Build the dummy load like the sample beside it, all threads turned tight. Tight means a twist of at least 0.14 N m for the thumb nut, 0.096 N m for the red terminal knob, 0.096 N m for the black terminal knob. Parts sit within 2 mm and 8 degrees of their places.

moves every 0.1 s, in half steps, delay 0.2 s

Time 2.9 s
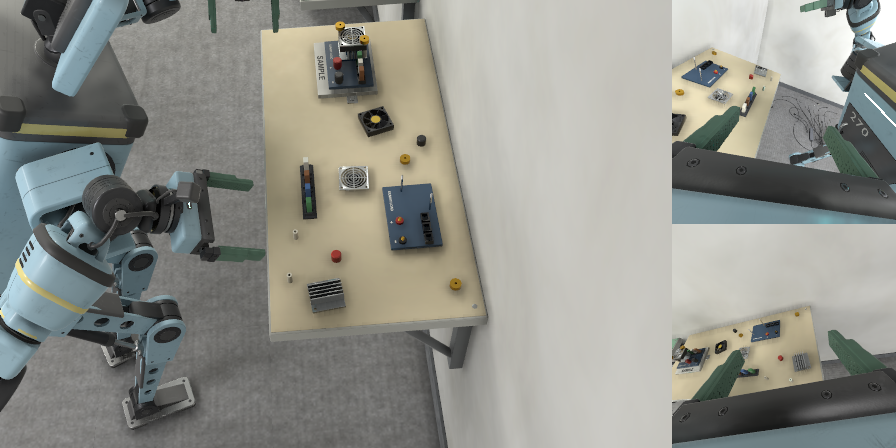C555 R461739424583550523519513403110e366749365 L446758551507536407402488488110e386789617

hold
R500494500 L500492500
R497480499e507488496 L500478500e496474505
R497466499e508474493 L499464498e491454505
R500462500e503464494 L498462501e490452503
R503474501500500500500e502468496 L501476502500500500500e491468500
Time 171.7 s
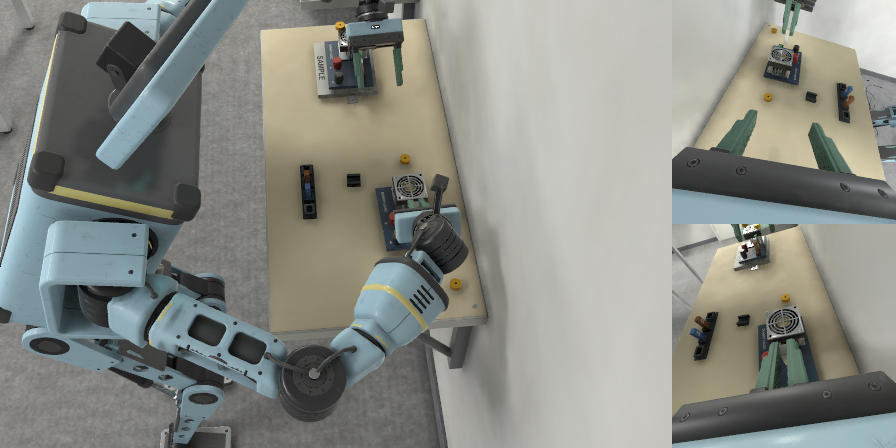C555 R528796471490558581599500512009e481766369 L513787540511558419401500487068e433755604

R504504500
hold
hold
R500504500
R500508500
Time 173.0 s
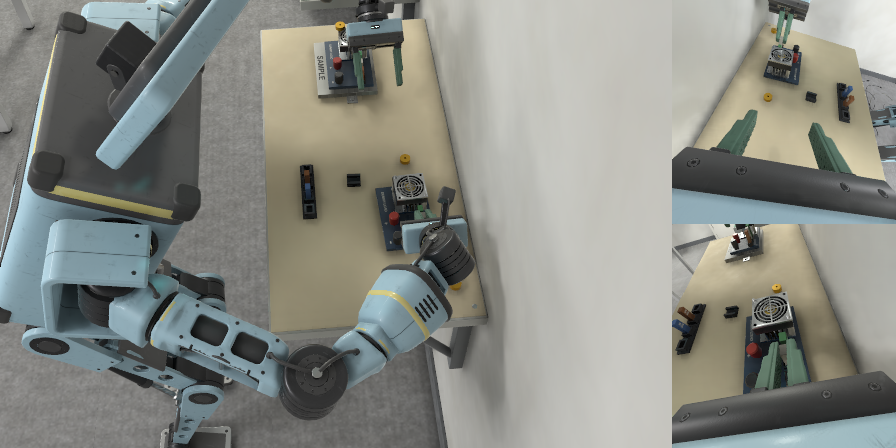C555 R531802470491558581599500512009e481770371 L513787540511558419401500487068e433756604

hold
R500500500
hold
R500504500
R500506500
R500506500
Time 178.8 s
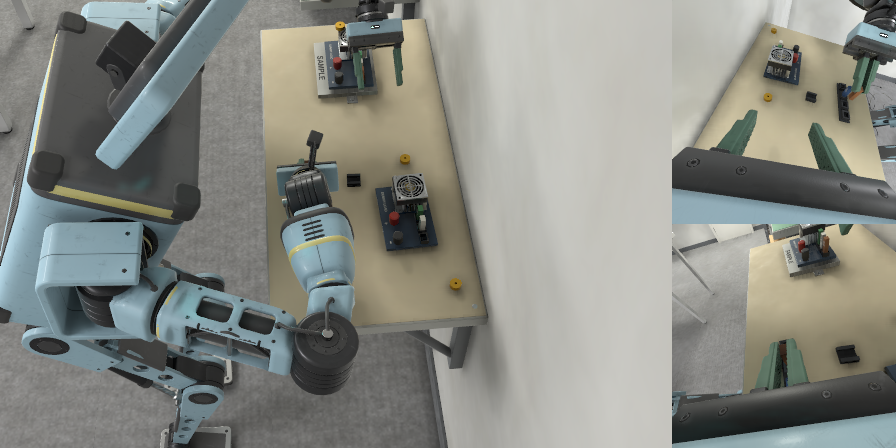C555 R476796500494558582600499508009e486760379 L513787540511558419401500487068e433755604

R580476443
R581492440500498500500
R583504439500498500500
R584512441500498500500
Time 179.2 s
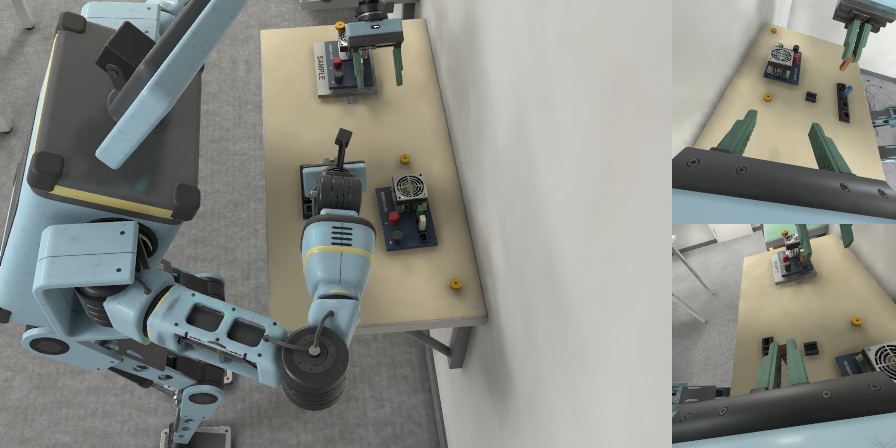C555 R490787490493558581600499509009e482755369 L513787540511558419401500487068e433755604

R582518442500498500500e487522482
R578526444500498500500e491520489
R575530446500498500500
R564532454500498500500
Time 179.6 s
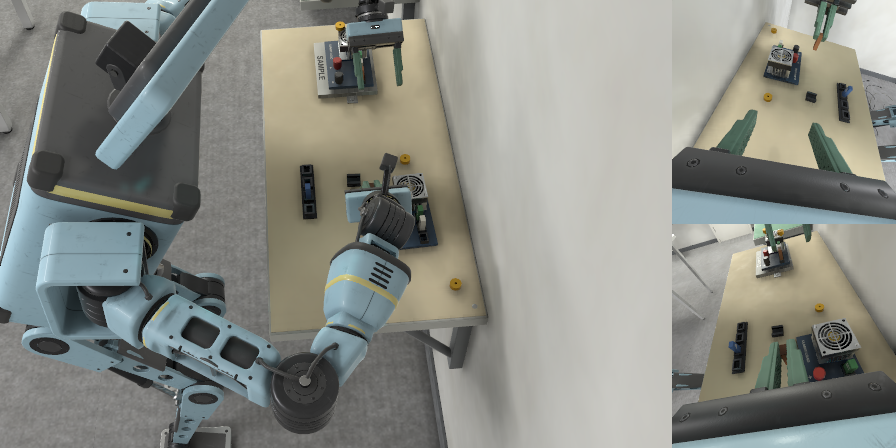C555 R509789476492558581599500510009e479761363 L513787540511558419401500487068e432755604

R551530464
R536526475
R523520484
R512512493
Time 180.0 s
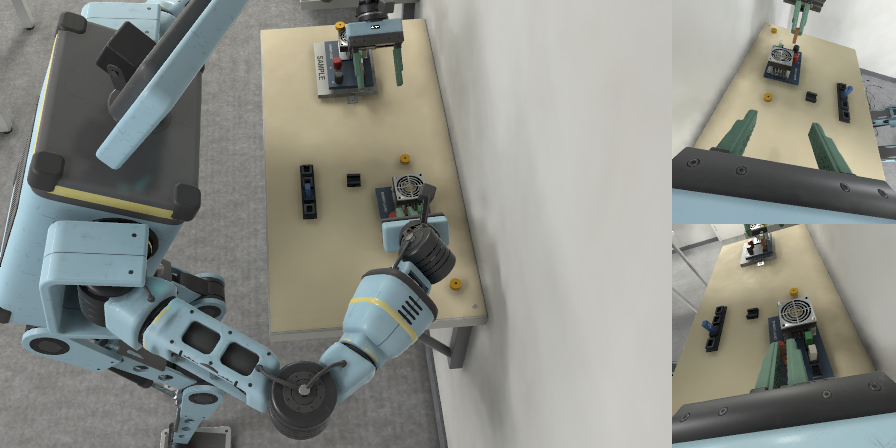C555 R523796466490557581599500512009e478766362 L513787540511558419401500487068e433755604

hold
hold
hold
hold
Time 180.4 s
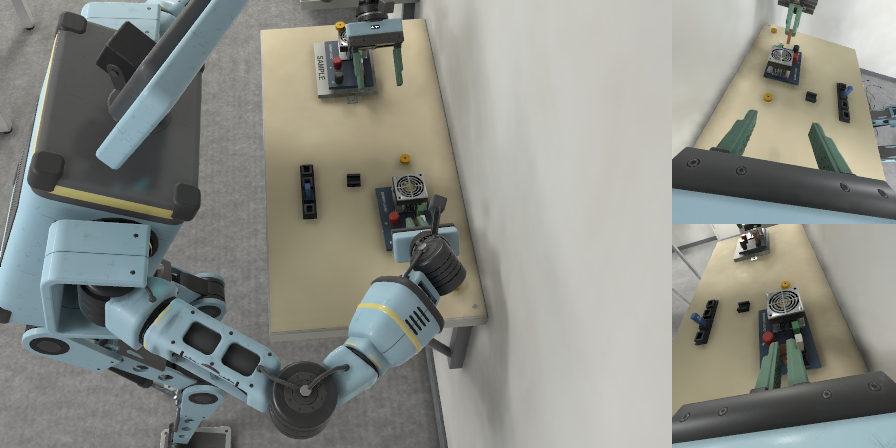C555 R526798464491558581599500511009e478767363 L513787540511558419401500487068e433755604

R507502501
R515504503
R520508503
R520508503499500498500
R515508503
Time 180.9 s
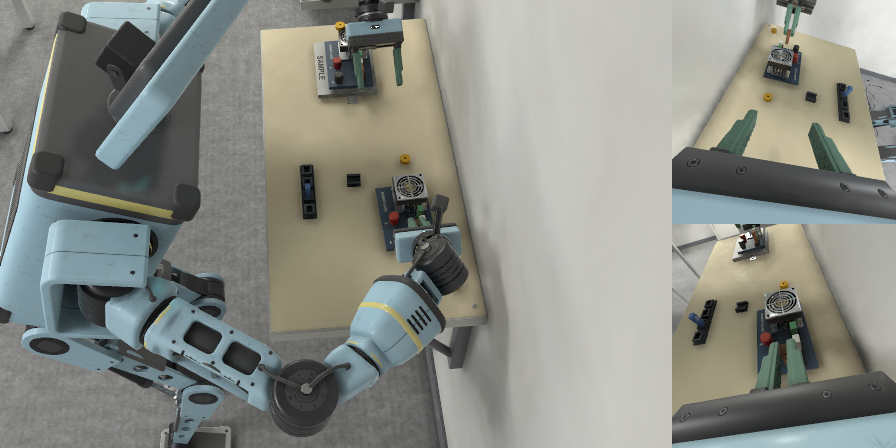C555 R528799464491558581599500512009e479768364 L513787540511558419401500487068e433755604

R510506501
R504508500
R503510501
R501512502
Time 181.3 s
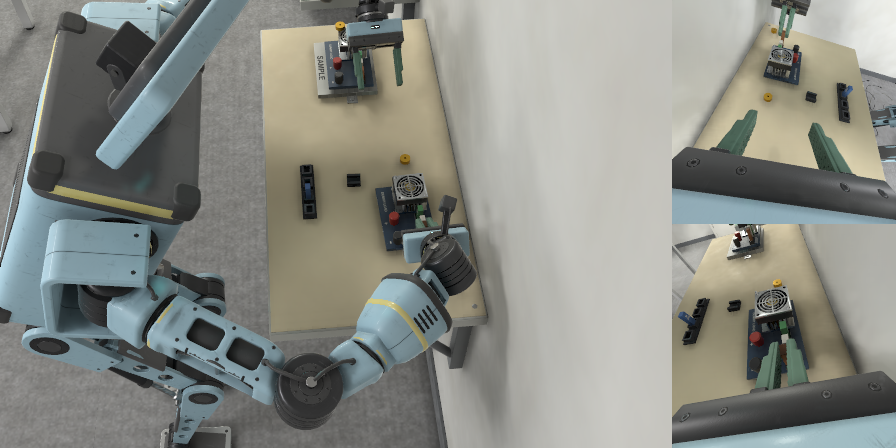C555 R531801465491558581599499512009e480768367 L513787540511558419401500487068e433755604

R500512500
R500508500
hold
R500500500
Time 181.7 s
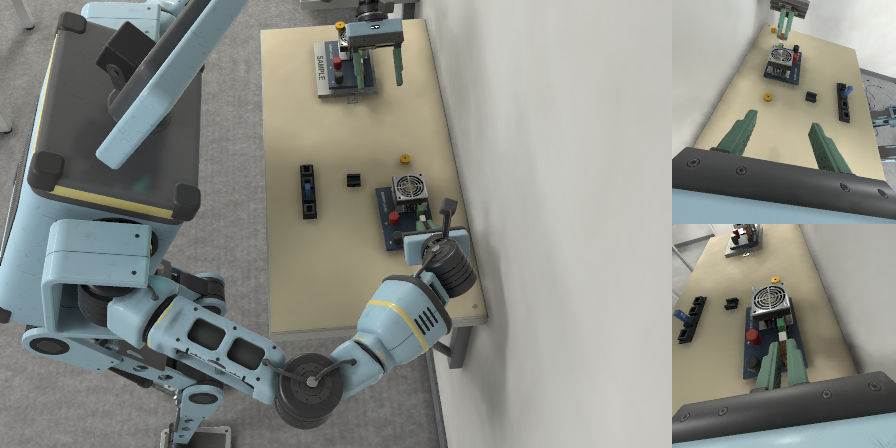C555 R531803465491558581599499512009e480770368 L513787540511558419401500487068e433755604

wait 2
R500504500
R500506500
R500506500
R500504500502500499510
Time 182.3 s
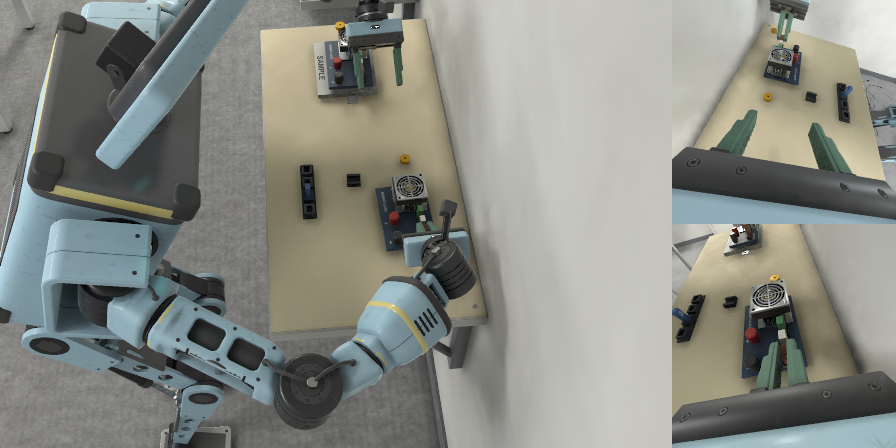C555 R531804465491558581599499512009e480770368 L513787540511558419401500487068e433755604

R500502500502500499508
R500502500500500500500
hold
hold
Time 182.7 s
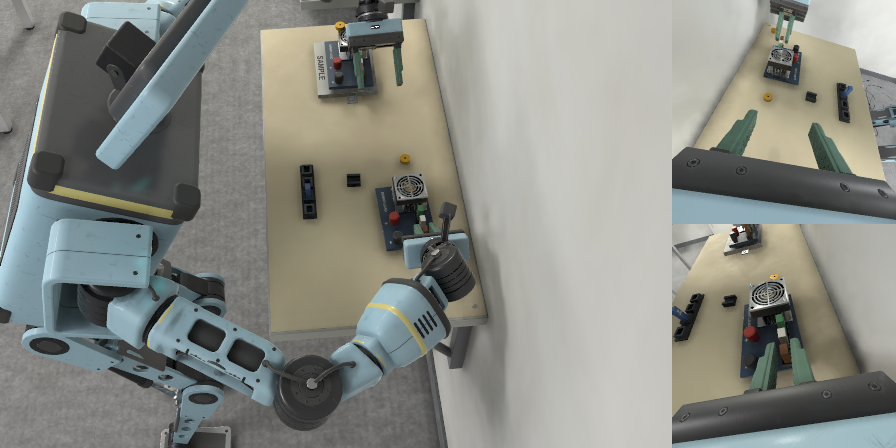C555 R531805465491557581599499512017e479771367 L513787540511558419401500487068e433755604

hold
R501486495
R503474489
R503466482500506500500
R504466475500512500527
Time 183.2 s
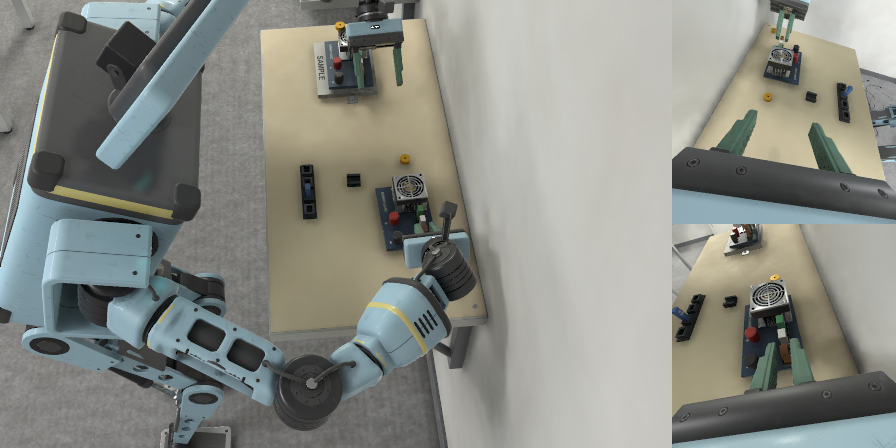C555 R532803464491558581599499512017e479770367 L513787540511558419401500487068e433755604

R509474467500522500500
R514486464501530502500
R515496462500532500500e474480455
R515498462500534500500
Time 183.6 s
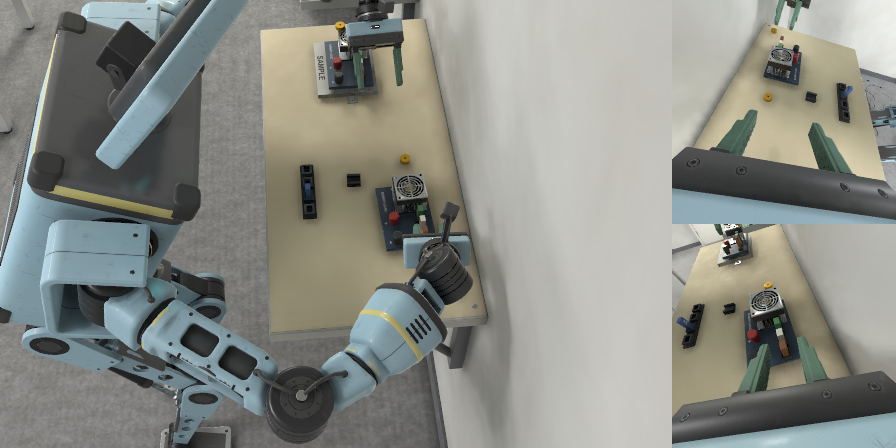C555 R533797458502558582600499499042e477766361 L513787540511558419401500487068e433755604

R516502459500534500500
R516506459500534500500
R516504459500534500500
R514504460500534500500
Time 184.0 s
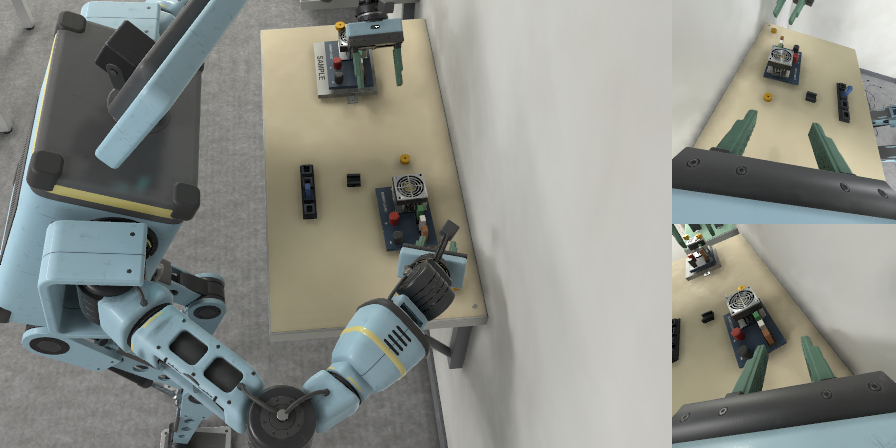C555 R537797449522558579596499473044e471763352 L513787540511558419401500487068e433755604

R514508460500534500500
R512508461500532500500
R511506466501526502500
R509502472501522502500
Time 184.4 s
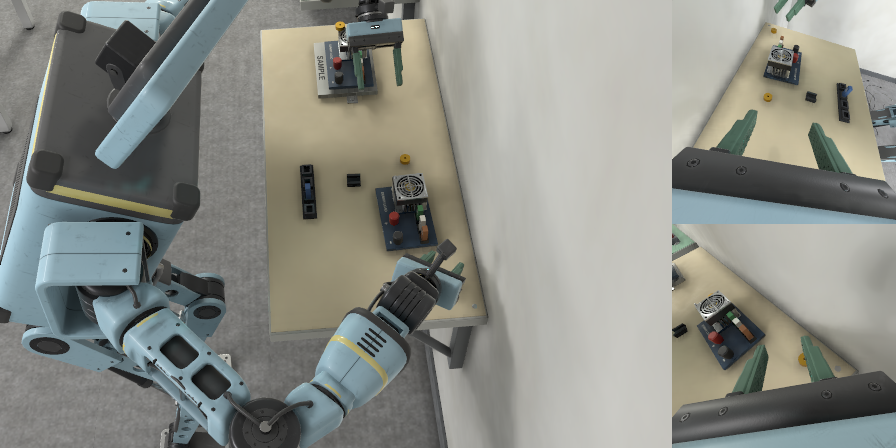C555 R540798440542557570586499450044e466759345 L513787540511558419401500487068e433755604

R506504478500518500500
R505502485500512500500e494494494
Re499492498
hold
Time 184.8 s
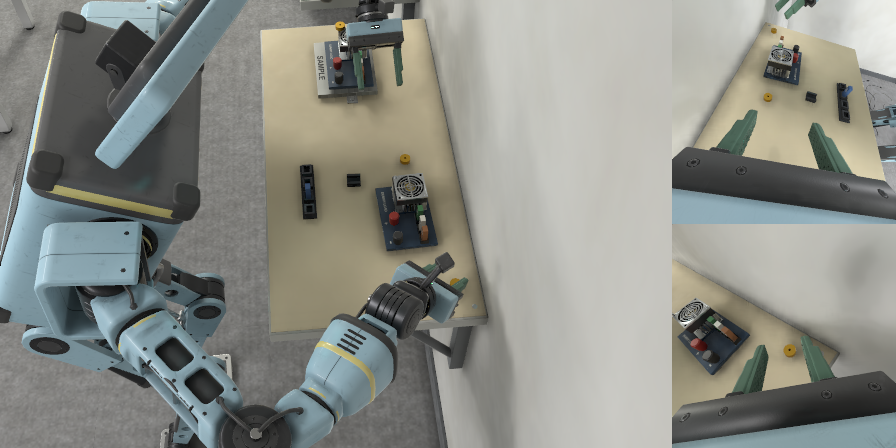C555 R541799434552557564578499437044e463757342 L513787540511558419401500487068e433755604

hold
R504514507500500500497
R509526511500500500497
R511534515
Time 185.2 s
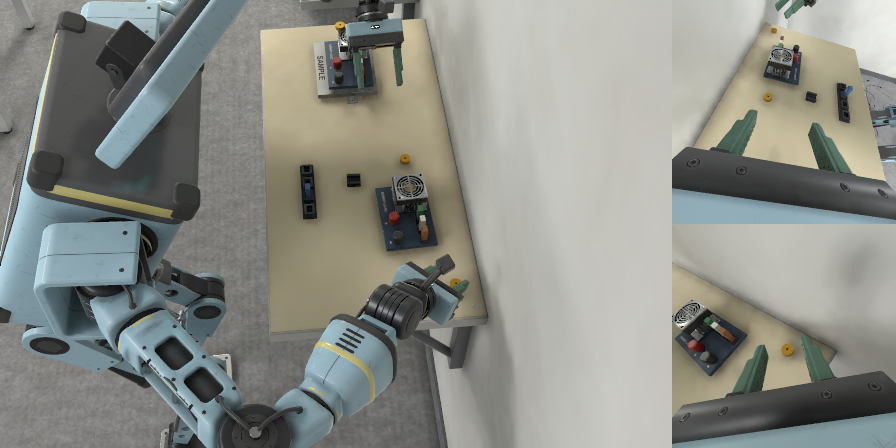C555 R542799434553557563577500436044e463756342 L513787540511558419401500487068e433755604

R513536515
R512538516
R511534515
R508526509
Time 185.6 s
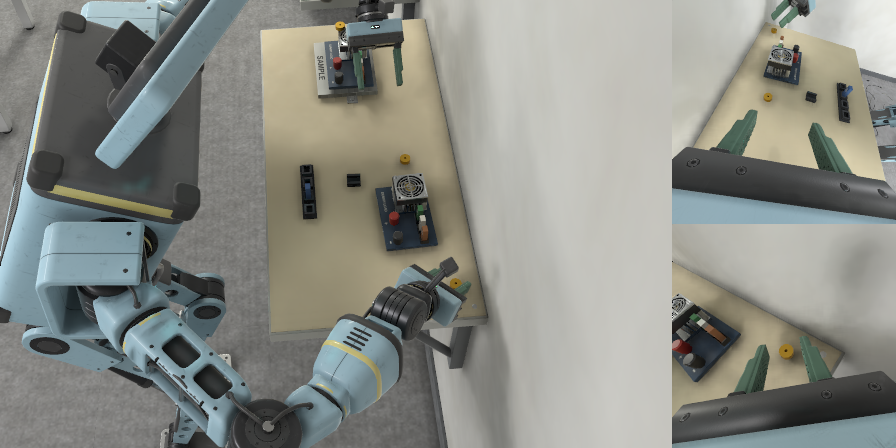C555 R544807437553557563577500436041e465760345 L513787540511558419401500487068e433755604

R505518504
R501510502
hold
hold
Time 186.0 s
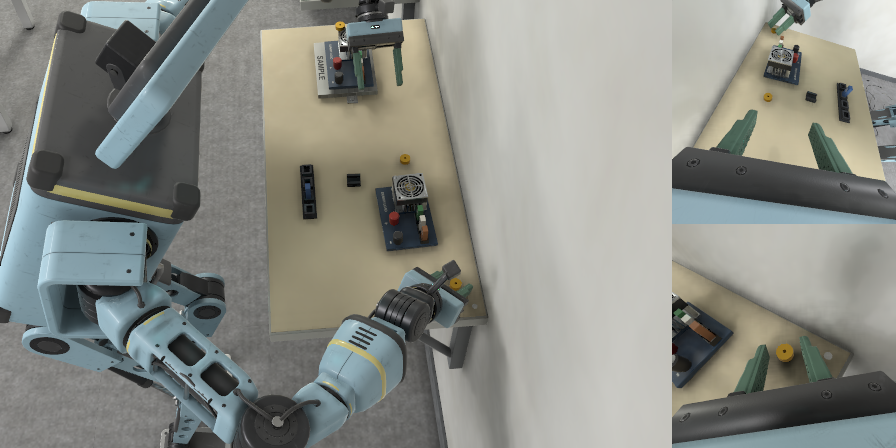C555 R546812439553557563577500436041e467763347 L513787540511558419401500487068e433755604

R500500500500500500460
hold
hold
hold
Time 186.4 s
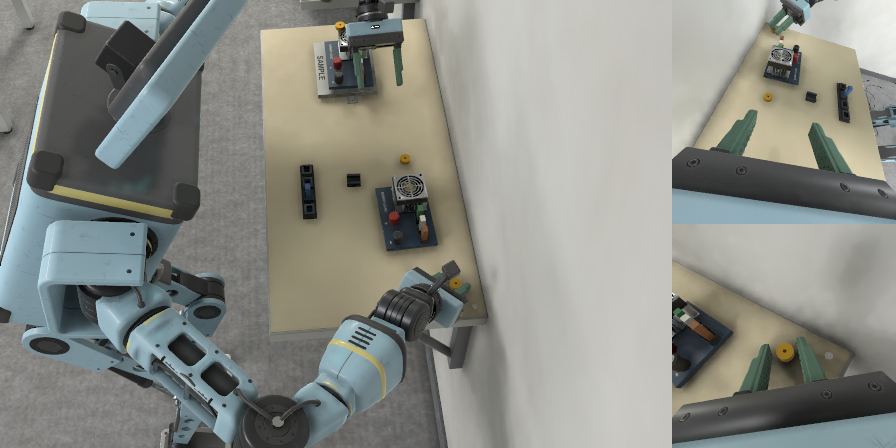C555 R546812439553557563577500436026e468763348 L513787540511558419401500487068e433755604

hold
hold
R500486500
R499470503
R494458513e504478500
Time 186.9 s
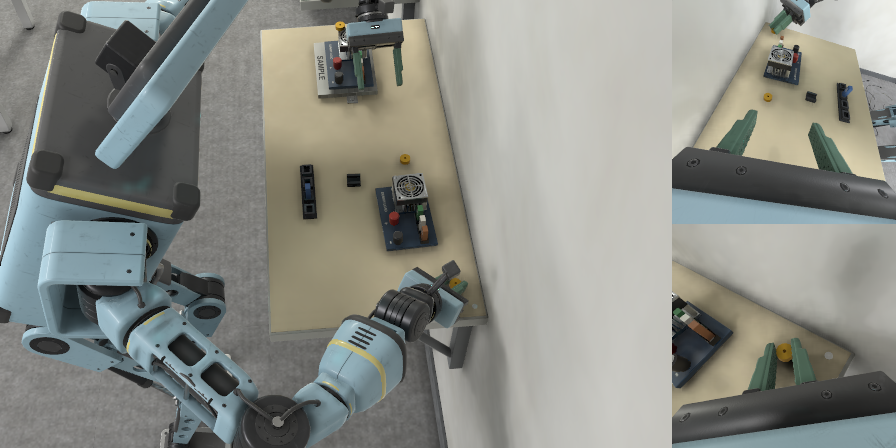C555 R546811439553557563577500436020e467763347 L513787540511558419401500487068e433755604

R486452529
R476450551
R467452567
R461460577
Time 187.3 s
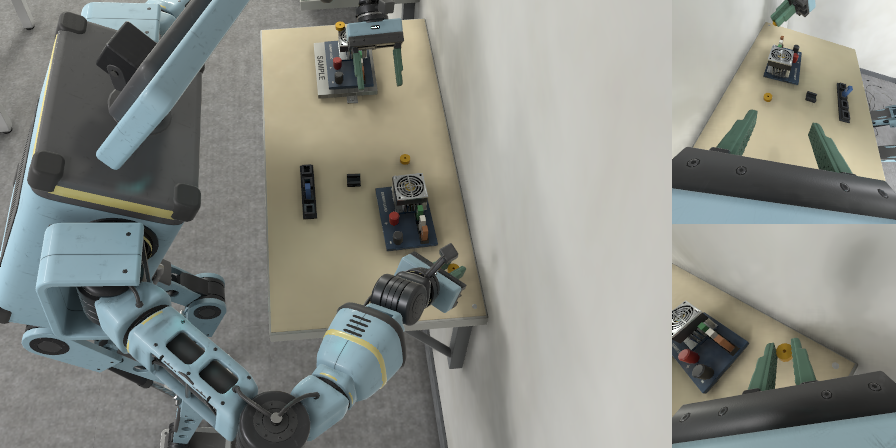C555 R544802444553557563577500436020e468760348 L513787540511558419401500487068e433756604

R458468584e531498542
R457474587e535500554
R458478588e536506560
R457488587e535510561
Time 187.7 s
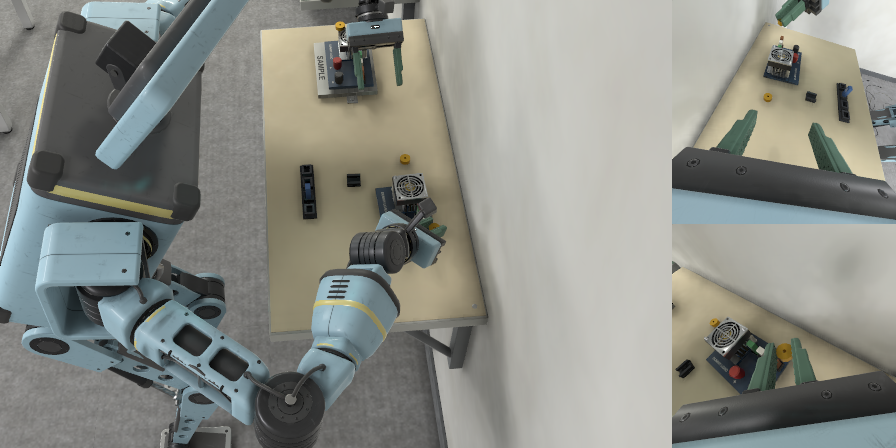C555 R535794461553557563577500436020e474759355 L513787540511558419401500487068e433755604

R459494581e531510563
R464498571e525508557
R471504558
R478508542
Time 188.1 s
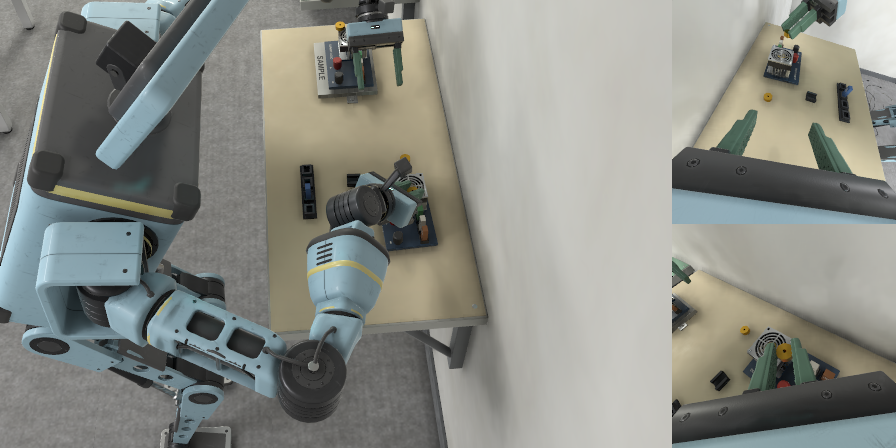C555 R526791480553557563577500436020e481761368 L513787540511558419401500487068e433755604

R486508529
R492506514
R498502504
hold
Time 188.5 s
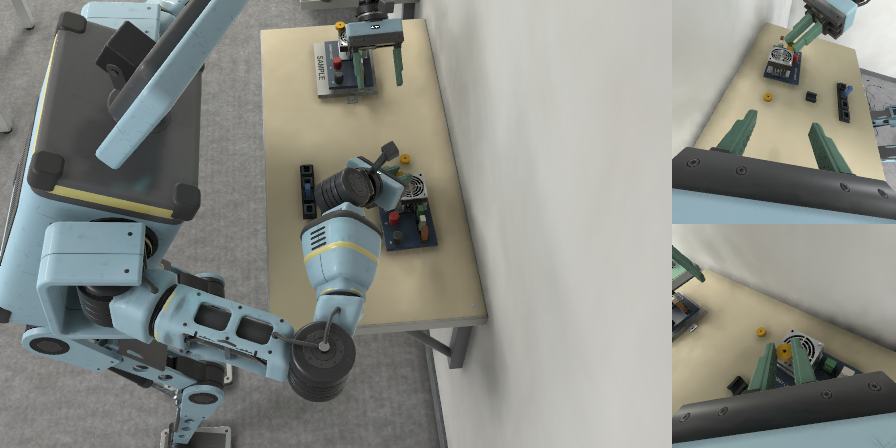C555 R522793488553557563577500436020e484763376 L513787540511558419401500487068e433755604

hold
R498502508
R495504515
R493506520
R493508520
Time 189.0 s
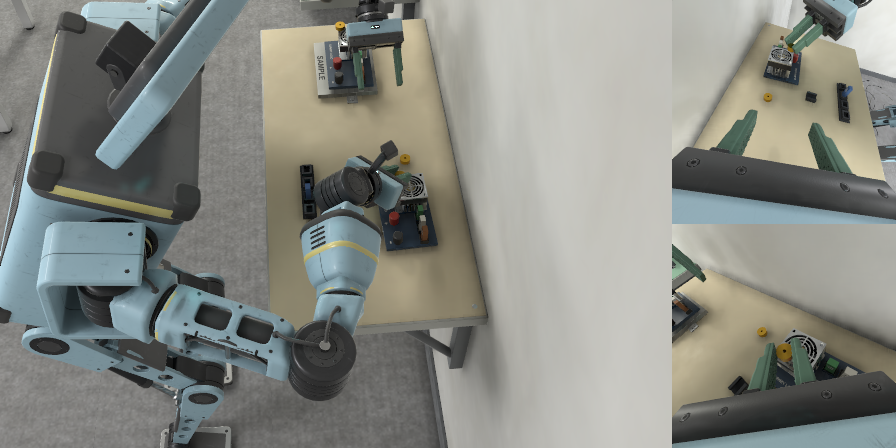C555 R521793489553557563577500436020e485764377 L513787540511558419401500487068e433755604

R495508515
R496506509
R499508503
R500510500
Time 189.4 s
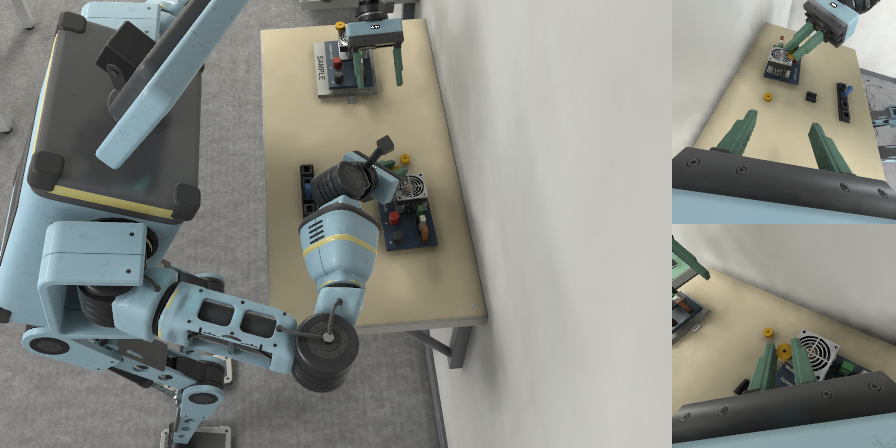C555 R520795493553557563577500436020e486765381 L513787540511558419401500487068e433755604

R500510500
R500510500
hold
R500502500
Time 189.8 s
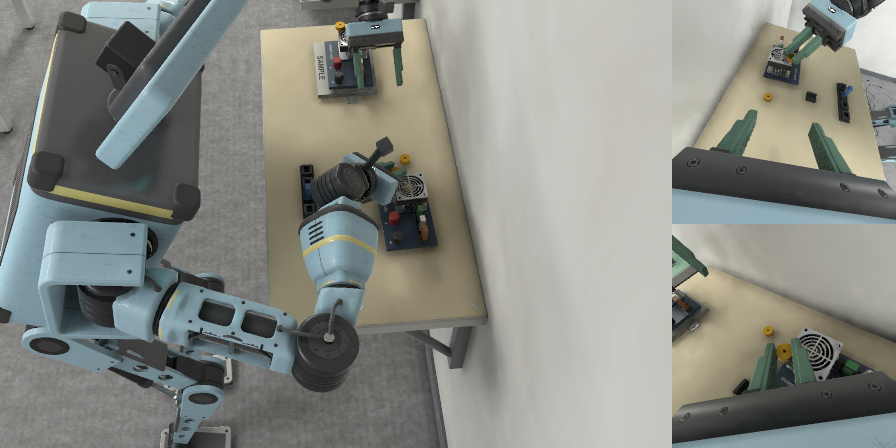C555 R520797494553557563577500436020e485767382 L513787540511558419401500487068e433755604

R500502500
hold
R500502500500500500510
R500500500500500500509
R500498500497500502500
R503496501487502510500e511462515
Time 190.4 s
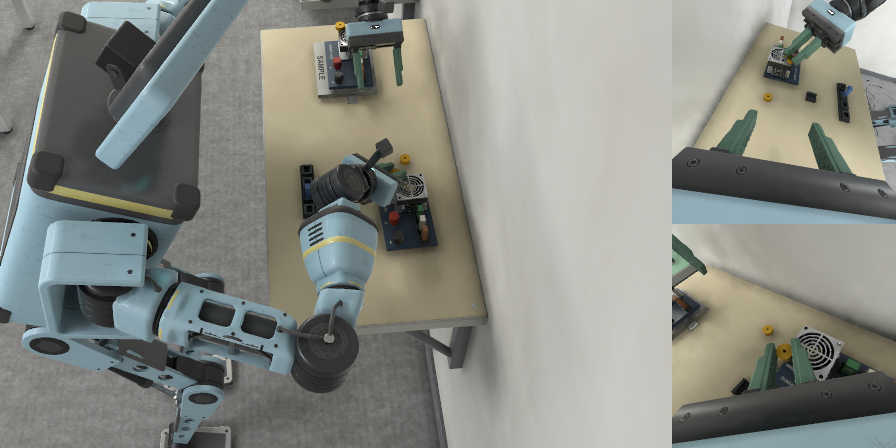C555 R520797494553557563577500436025e485767382 L513787540511558419401500487068e433755604

R503500501478502517500
R501500502473500522500
R500502500472500523500
R499502498472500523500
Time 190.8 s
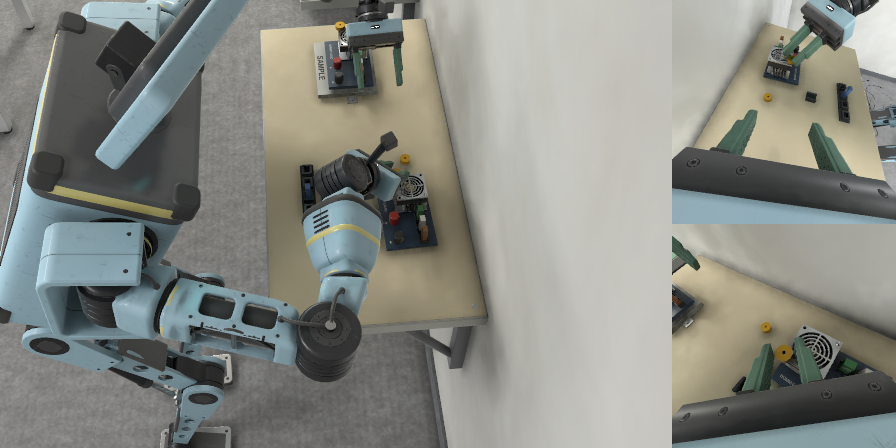C555 R520797494549566557576499435029e487761385 L513787540511558419401500487068e433755604

R499502498472500523500
R499502498473500522500
R499502498473500522500
R498502497472500523500
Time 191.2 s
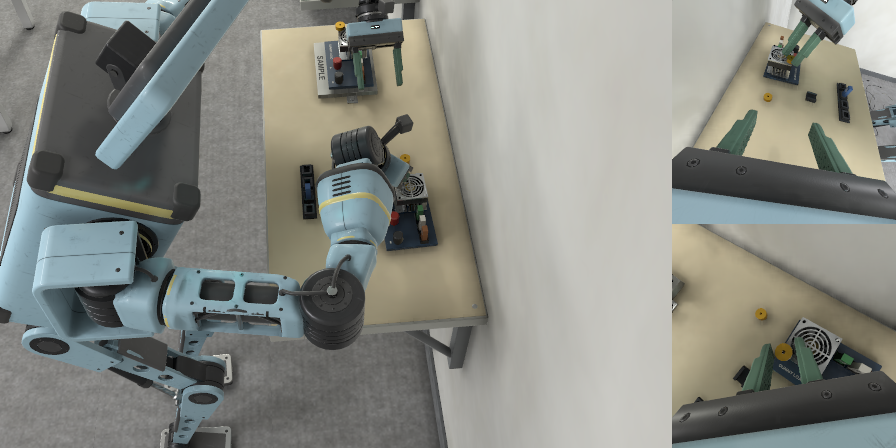C555 R520798493536584541576499436029e489753394 L513787540511558419401500487068e433755604

R499502498472500523500
R499502498472500523500
R498502497473502522500
R498504497473502522500
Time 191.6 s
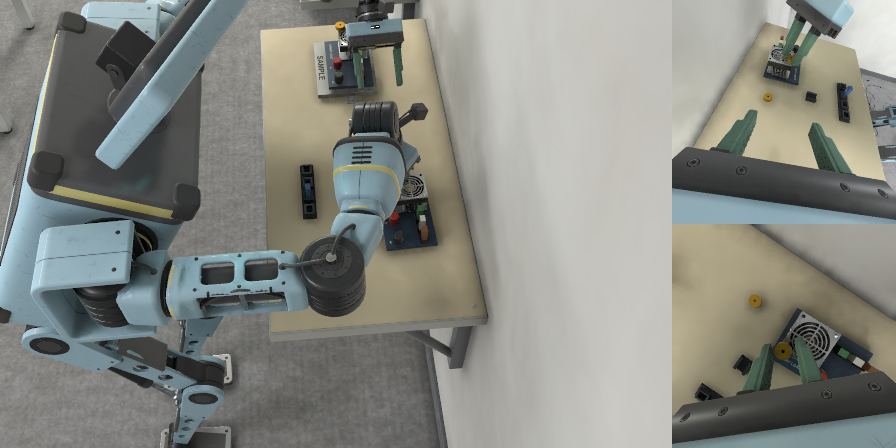C555 R520798493519596522577499436029e490748406 L513787540511558419401500487068e433755604

R499502498475500521500
R497500499485500513500
hold
hold
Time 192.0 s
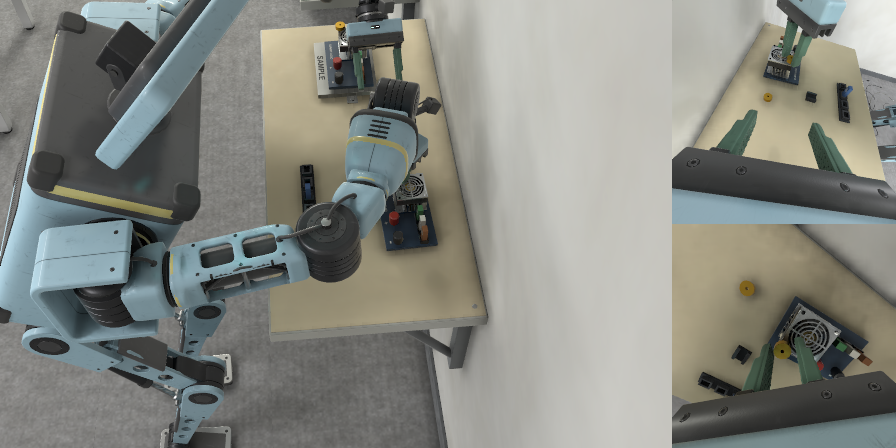C555 R519799492502600502577500436029e488747420 L513787540511558419401500487068e433755604

hold
R501502502500456500500
R501502502500412500500
R498502501500398500500
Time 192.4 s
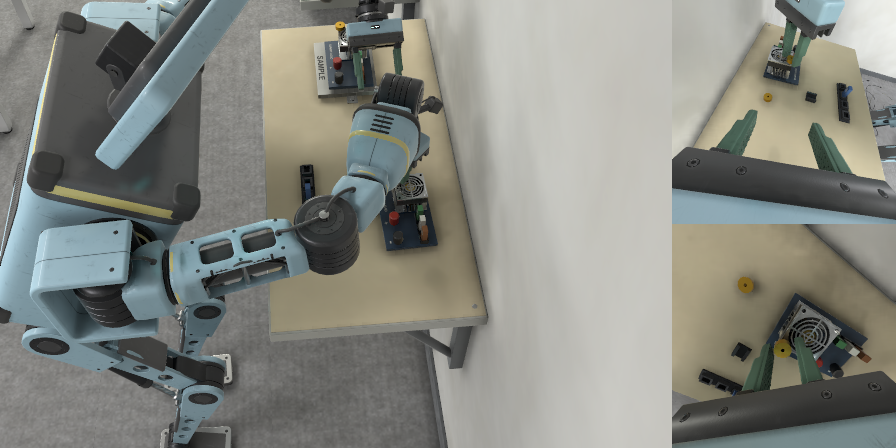C555 R519799492500600500576500435029e487746421 L513787540511558419401500487068e433755604

R498500501500398500500
R498500501500396500500
R500502500498396501500
R500502500498398501500
